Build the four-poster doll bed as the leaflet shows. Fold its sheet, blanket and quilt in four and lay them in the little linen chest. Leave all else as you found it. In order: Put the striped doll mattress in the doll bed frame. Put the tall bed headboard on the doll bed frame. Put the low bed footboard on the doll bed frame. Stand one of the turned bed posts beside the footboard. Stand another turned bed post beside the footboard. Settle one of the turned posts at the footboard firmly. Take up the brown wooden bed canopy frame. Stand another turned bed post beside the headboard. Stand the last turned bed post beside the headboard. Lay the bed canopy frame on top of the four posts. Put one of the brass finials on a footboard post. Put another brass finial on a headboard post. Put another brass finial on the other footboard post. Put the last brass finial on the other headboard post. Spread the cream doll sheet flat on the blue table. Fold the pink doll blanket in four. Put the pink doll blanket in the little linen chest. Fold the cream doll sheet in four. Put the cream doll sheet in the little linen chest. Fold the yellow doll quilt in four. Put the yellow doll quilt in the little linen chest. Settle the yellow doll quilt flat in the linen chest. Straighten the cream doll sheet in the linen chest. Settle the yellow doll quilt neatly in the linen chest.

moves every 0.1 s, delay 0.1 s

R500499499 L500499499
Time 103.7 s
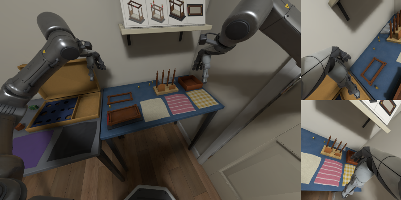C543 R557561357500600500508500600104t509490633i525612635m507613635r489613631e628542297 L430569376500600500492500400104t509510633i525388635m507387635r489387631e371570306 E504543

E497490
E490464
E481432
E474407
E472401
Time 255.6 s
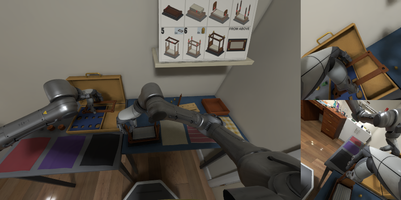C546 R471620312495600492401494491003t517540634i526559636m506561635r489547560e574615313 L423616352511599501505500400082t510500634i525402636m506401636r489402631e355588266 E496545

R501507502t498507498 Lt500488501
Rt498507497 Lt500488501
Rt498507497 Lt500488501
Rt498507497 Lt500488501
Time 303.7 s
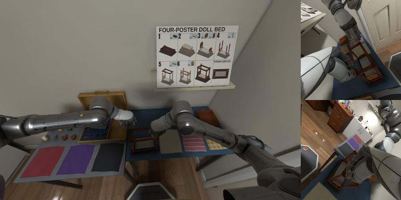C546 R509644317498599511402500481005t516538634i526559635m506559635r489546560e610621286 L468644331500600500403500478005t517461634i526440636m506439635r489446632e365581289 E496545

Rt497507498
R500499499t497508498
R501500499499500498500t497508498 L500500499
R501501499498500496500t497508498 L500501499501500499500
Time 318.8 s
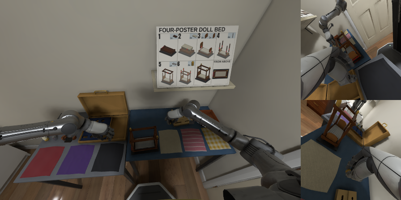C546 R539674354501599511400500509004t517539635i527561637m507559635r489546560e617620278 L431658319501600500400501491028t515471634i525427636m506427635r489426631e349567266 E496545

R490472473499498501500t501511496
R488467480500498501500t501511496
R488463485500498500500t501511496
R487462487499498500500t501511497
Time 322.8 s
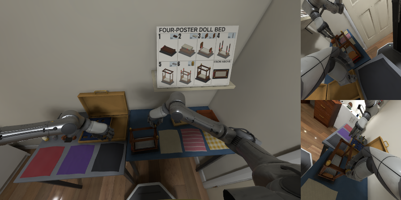C546 R508647336504600504400504503004t517540635i527561637m507559635r489546560e604620294 L431658319501600500400501491028t515471634i525427636m506427635r489426631e349567266 E496545

R501501499t501511497
R501501499t501511497
R501501498t501511497
R501502498t501511497
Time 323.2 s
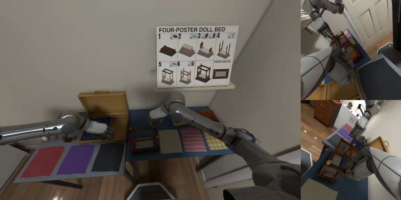C546 R508647336504600504400504503004t517540635i527561637m507559635r489546560e604620294 L431658319501600500400501491028t515471634i525427636m506427635r489426631e349567266 E496545

Rt501511497
R501501499t501511497
R501501500t501511497
R501501499t501511497
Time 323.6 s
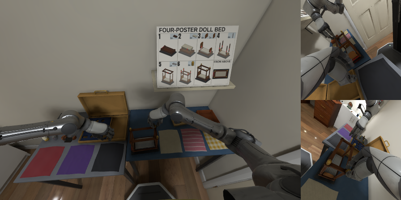C546 R508648336504600504400503503004t517540635i527561637m507559635r489546560e604620293 L431658319501600500400501491028t515471634i525427636m506427635r489426631e349567266 E496545

R501501499t501511497
R501502499t501511497
Rt501511496
R501501499t501512496m500499500
Rt501511496
Rt501511497
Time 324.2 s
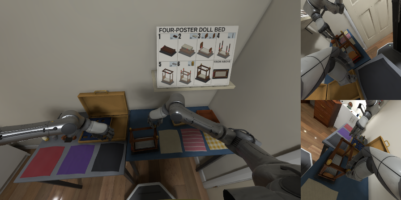C546 R508648336504600504400503503004t517540635i527561637m507559635r489546560e604620293 L431658319501600500400501491028t515471634i525427636m506427635r489426631e349567266 E496545

R501499499t501511497m500498499
Rt501511497
Rt501511496
Rt501511496
R501500499t500507498i499495498m500499499
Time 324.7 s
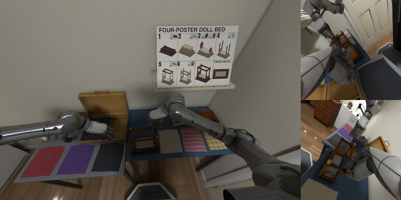C546 R508648336504600504400503503004t517540635i527561637m507559635r489546560e604620293 L431658319501600500400501491028t515471634i525427636m506427635r489426631e349567266 E496545

Rt500501500i500499500m500499500
Rt500499500i500501500m500501500
hold
Rt500499500i499501500m500502500
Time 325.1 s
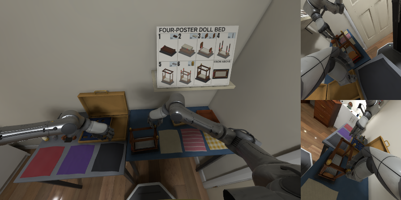C546 R508648336504600504400504503007t516538635i527563637m507560635r489546560e604620293 L431658319501600500400501491028t515471634i525427636m506427635r489426631e349567266 E496545

Rm500502500
Rt499496500i499504500m500505500
Rt499494500i499508499m500507500r500498504
Rt499493499i500509498m500509500r500499506
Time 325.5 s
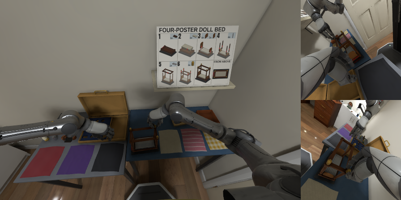C546 R508649336504600504400504503016t516534635i526567637m507565635r489546561e604620293 L431658319501600500400501491028t515471634i525427636m506427635r489426631e349567266 E496545

Rt499494499i500507499m500508500r500499506
Rr500499506
Ri500501500m500502500r500499505
Rr500499503
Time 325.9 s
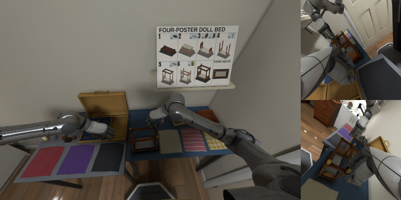C546 R508649336504600504400504503028t515528634i526573635m507573635r489544570e604620293 L431658319501600500400501491028t515471634i525427636m506427635r489426631e349567266 E496545

Ri500499500
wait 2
R501492499
R502483499
R506477500
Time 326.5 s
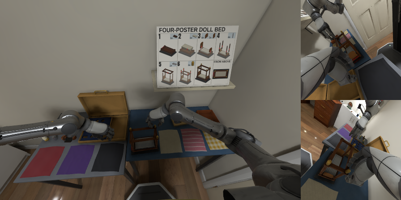C546 R508646336504600504400504503028t515528634i526572635m507573635r489543571e604619295 L431658319501600500400501491028t515471634i525427636m506427635r489426631e349567266 E496545

R512477500501500501500
R526486503502500501500
R539498505503500502500
R546508507504500502500
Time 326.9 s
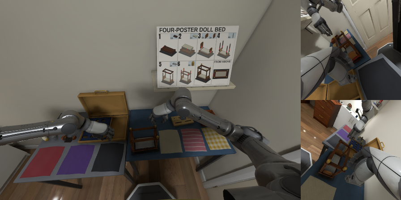C546 R517640337502600507400502503028t515528634i526572635m507573635r489543571e612615292 L431658319501600500400501491028t515471634i525427636m506427635r489426631e350567265 E496545

R545514508505500502500
R538523511504501501500e521501473
R530531513504501500500
R525537514504501500500
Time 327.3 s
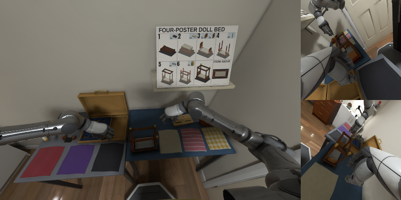C546 R532649342500599513400500504028t515528634i526572635m507573635r489543571e621614281 L430657319501600500400501491028t515471634i525427636m506427635r489426631e349567266 E496545

R523538514504501500500
R523538514504502499500
R522537515504502499500
R521534520505501500500
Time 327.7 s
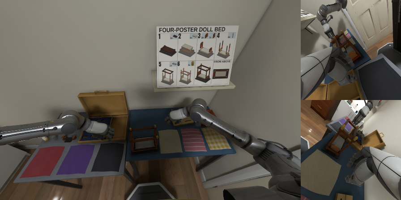C546 R542665349501598517400500506028t515528634i526572635m507573635r489543571e623617275 L431658319501600500400501491028t515471634i525427636m506427635r489426631e349567266 E496545

R518530527505501500500
R514522534504501499500
R510515540503501499500
R508509544503501500500
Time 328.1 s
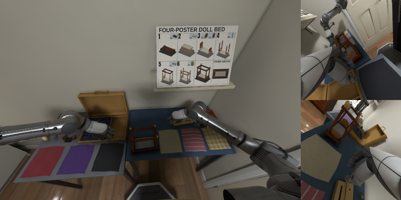C546 R548675362502597522400500507028t515528634i526572635m507573635r489543571e619618279 L430658319500600500400500491028t515471634i525427636m506427635r489426631e349567266 E496545

R506507544503501500500
R507505545504501499500
R506505545
R506506545503500500500
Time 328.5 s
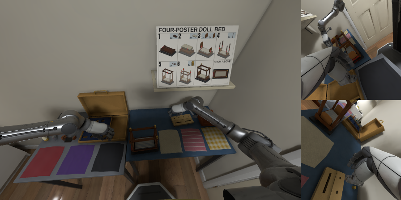C546 R551678381502597526400500508028t515528634i526572635m507573635r489543571e612616291 L431658319500600500400500491028t515471634i525427636m506427635r489426631e349567266 E496545

R505507544503500500500
R504511541503501500500
R503514537
R501518528
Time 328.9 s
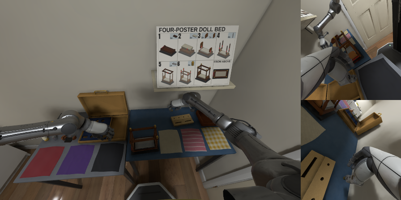C546 R553683398502596528400499509028t515528634i526572635m507573635r489543571e600613303 L431658319500600500400500491028t515471634i525427636m506427635r489426631e349567265 E496545

R499518519501500499500
R499517510
R500512504
R501507500
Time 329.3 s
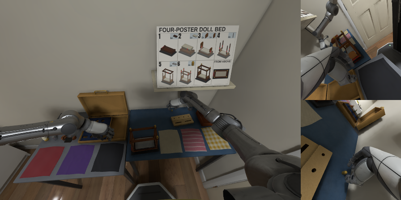C546 R553690404502596529400500508028t515528634i526572635m507573635r489543571e590613309 L431658319500600500400500491028t515471634i525427636m506427635r489426631e349567265 E496545

hold
hold
hold
R500500499t500501500i500499500
R500502499t500506499i500497499m500497499r500500499
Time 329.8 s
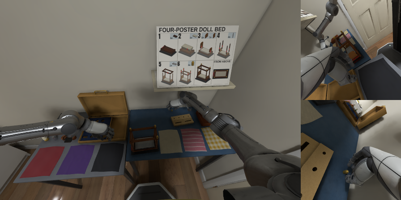C546 R553691404503596529400500508028t515528634i526572635m507573635r489543571e589613310 L431658319501600500400501491028t515471634i525427636m506427635r489426631e349567265 E496545

R500503499t500502500i500498500m500498500r500500501
R500503499501500500500t500502500m500499500r500501500
R500503499t500499501r500500501
R501503499t500501500
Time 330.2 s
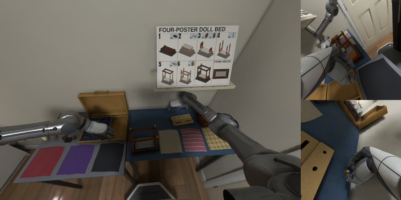C546 R553693405503596529400500508023t515531634i526570635m507571635r489544571e588613310 L431658319501600500400501491028t515471634i525427636m506427635r489426631e349567265 E496545

R501501499t500505498i500497499m500497499r500500499
Rt500501500i500499500m500501500r499500500
Rt500503500i500498500m500499500r500500499
R500499498t500506499i499497500m500498500r500500497
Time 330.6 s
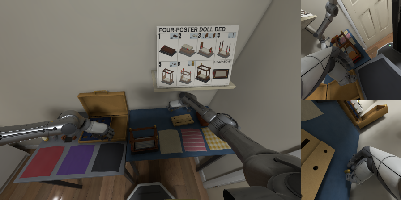C546 R553694405503596530400500508020t516534634i526569635m507571635r489544571e587613310 L431658319501600500400501491028t515471634i525427636m506427635r489426631e349567265 E496545

Rt500498500i500501500m500499500r500500501
Rt499496501m500500501
Rr500500502
R500499498
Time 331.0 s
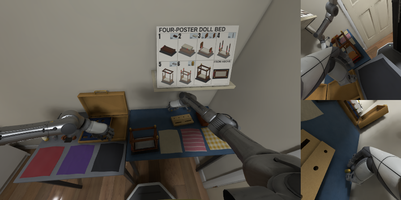C546 R553694405503595530400500508021t515532634i526570635m507570636r489543571e587613310 L431658319501600500400501491028t515471634i525427636m506427635r489426631e349567265 E496545

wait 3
Rt501505500i500497500m500496500
Rt501506500i500496500m500494500
Rt501506500i500495500m500494500
Rt501505500i500495500m500494500
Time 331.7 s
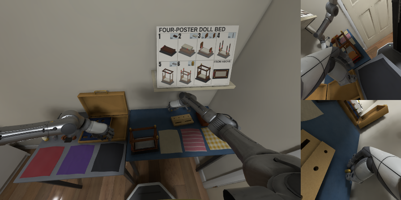C546 R553694405503595530400500508013t516536634i526566635m507565636r489544571e587613310 L431658319501600500400501491028t515471634i525427636m506427635r489426631e349567265 E496545

Rt501505500i500495500m500494500
Rt500501500i500499500m500494500
Rt500502499i500499499m500498499
Rt501507498i499497499m500498498r500500499
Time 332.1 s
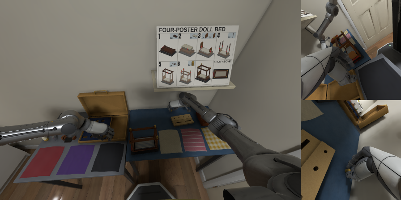C546 R553694405503595530400500508007t516538635i526564636m507559636r489544571e588613310 L431658319501600500400501491028t515471634i525427636m506427635r489426631e349567265 E496545

Rt501508497i499496499r500500497
Rt501507498r500500497
Rt500506498r500500497
Rt500506498r500500497
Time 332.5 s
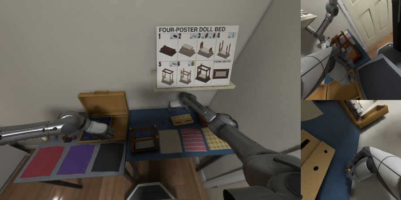C546 R553694405503596530400500508005t517540634i526564636m507559635r489544568e587613310 L431658319501600500400501491028t515471634i525427636m506427635r489426631e349567265 E496545

Rt500506498r500500497
hold
Rt500506498r500501498
hold
hold
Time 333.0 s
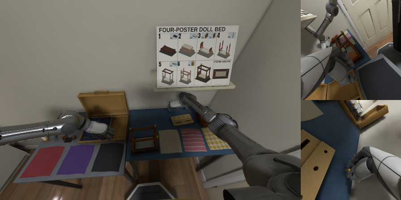C546 R553694405503596530400500508005t517540634i526564636m507559635r489544564e587613310 L431658319501600500400501491028t515471634i525427636m506427635r489426631e349567265 E496545

R500490497
R500481495
R501474490
R499473483
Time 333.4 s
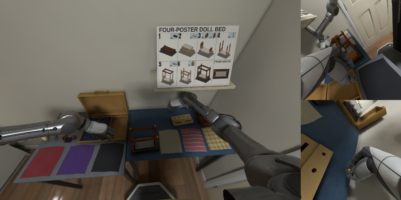C546 R553688403503595530400500509005t517540634i526564636m507559635r489545564e593613307 L431658319501600500400501491028t515471634i525427636m506427635r489426631e349567265 E496545

R496477472
R492483461499499501500t500507498i499494498r500501498
R491488455499498501500t500508498m499498499
R490489454t500508498r500501498
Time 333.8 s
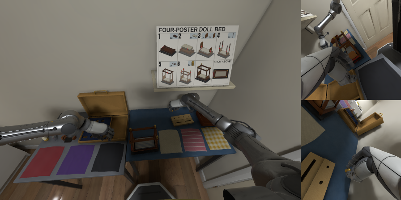C546 R550680389502596529400500507005t517540634i526563636m507559635r489545562e606616296 L431658319501600500400501491028t515471634i525427636m506427635r489426631e349567265 E496545

R490489454500498500500t500508498r500501498
R490489454t500508497
R490489454500498500500t500508497
R490489454499498501500t500508498
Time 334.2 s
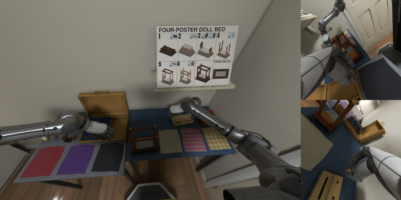C546 R545676371502595530400501505004t517541634i526563636m506558635r489546561e615619284 L431658319501600500400501491028t515471634i525427636m506427635r489426631e349567265 E496545

R489488454499498501500t500508498
R490486455499498500500t500508498i498494498
R488481459500497500500t500508498
R487474465500496500500t500508498
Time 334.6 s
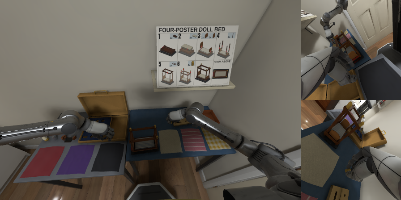C546 R540670354501595530400500502004t517540634i525563636m506558635r489546561e621620274 L431658319501600500400501491028t515471634i525427636m506427635r489426631e349567266 E496545

R485467472499495500500t500508497
R484462478499494500500t500508497e503492507
R484459481499494500500t499508497i499493498
R484458481499494501500t499508498
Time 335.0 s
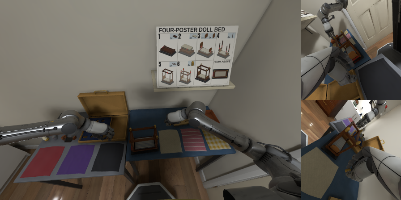C546 R534656344499596530400500495004t517540634i525564636m506558635r489546561e623617274 L431658319501600500400501491028t515471634i525427636m506427635r489426631e349567266 E496545

R484458481500495501500t499508498m501499500
R482460481500495500500t499508497
R476467480499496500500t499508497
R469475480499496500500t499508498
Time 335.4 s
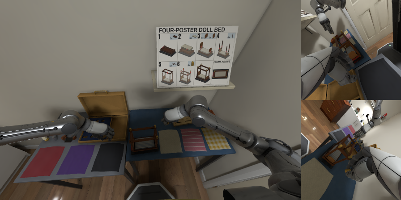C546 R526640336497596529401500488004t517540634i526563636m507558635r489546561e622613281 L430658319500600500400500491028t515471634i525427636m506427635r489426631e349567266 E496545

R462485480t499508498e472514520
R458494480t499508498
R457498480t499509497
R457499480t499509497
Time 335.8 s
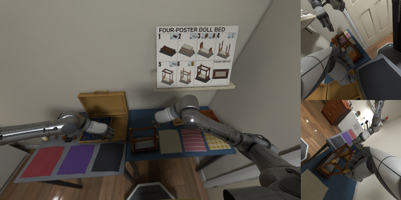C546 R509636328496596529401500487004t517540635i526563636m507558635r489546561e610620288 L431658319500600500400500491028t515471634i525427636m506427635r489426631e349567266 E496545

R456499480t499509497
R456500480t499508497
R457500480t499508498e455518508
R458500480t499508498
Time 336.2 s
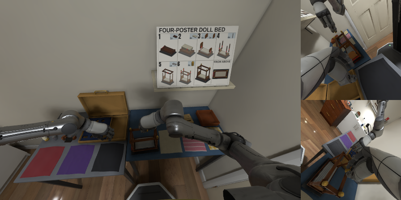C546 R491637321496596529401500486004t517540634i526563636m507558635r489546561e592627294 L431658319500600500400500491028t515471634i525427636m506427635r489426631e349567266 E496545

R460501481t499508497
R464503483t499508497m499500500
R471509487t499508497
R479514490t499508498
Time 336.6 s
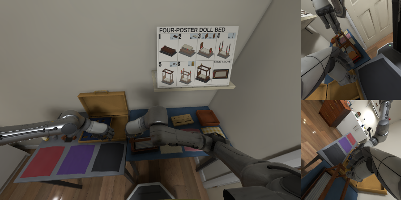C546 R476638315497596529401501486004t517540634i526563636m506559635r489546561e577631295 L431658319501600500400501491028t515471634i525427636m506427635r489426631e350567266 E496545

R487514493t498508498
R492511495t498508498
R497506498t498508497
R499502499t498508497
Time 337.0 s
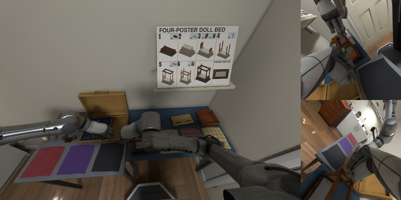C546 R471643313496596529401500486004t517540634i526563636m506559635r489546561e574634293 L431658319501600500400501491028t515471634i525427636m506427635r489426631e350567266 E496545

Rt498508497
Rt498508498
Rt498508498
Rt498508498
